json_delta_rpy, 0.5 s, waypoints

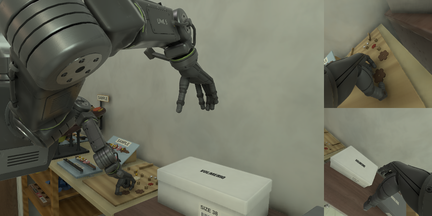R 372 -373 419, 0 0 -100, 100 0 0, 81, tips 13 -10 103, 18 89 104, 3 90 105, -11 90 102, -24 88 86. L 458 41 6, 0 0 -100, -99 -16 0, 28, tips 13 -12 90, 13 -68 91, 6 -37 62, -9 -33 55, -18 -33 50. Base. Camera -104 -767 494, 68 72 -13, 73 -68 2

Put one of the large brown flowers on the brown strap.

{"right": {"position": {"x": 0.3, "y": 0.0, "z": -0.1}}, "left": {"position": {"x": 0.0, "y": -0.1, "z": -0.7}, "rotation": {"roll": 0.0, "pitch": 0.1, "yaw": 0.0}, "grip": 0.24, "thumb": {"thumb_x": 1.1, "thumb_y": -5.3, "thumb_z": 0.0}, "index": {"index_x": 1.0, "index_y": 7.1, "index_z": 0.0}, "middle": {"middle_x": 0.0, "middle_y": 0.0, "middle_z": 0.1}, "ring": {"ring_x": -0.1, "ring_y": 0.0, "ring_z": 0.1}, "little": {"little_x": 0.3, "little_y": 0.0, "little_z": 0.1}}, "base": {"forward": -0.1, "left": 0.2, "turn_left": 0.0}}
